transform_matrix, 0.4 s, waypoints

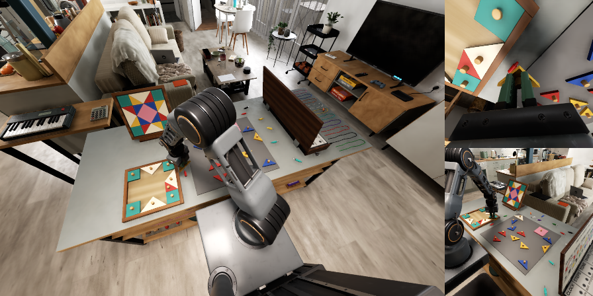R 435 206 86, 0 0 -100, 73 -68 0, 12. Base. Camera 9 142 736, 55 -20 -81, -34 -94 0
matrix: 0.684 0.729 0.004 0.435 0.729 -0.684 0.002 0.206 0.004 0.002 -1.000 0.086; gripper: 0.012
base: 0.000 0.000 0.000

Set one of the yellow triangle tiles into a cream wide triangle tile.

matrix: 0.584 0.812 0.004 0.439 0.812 -0.584 0.007 0.294 0.009 -0.001 -1.000 0.072; gripper: 0.000
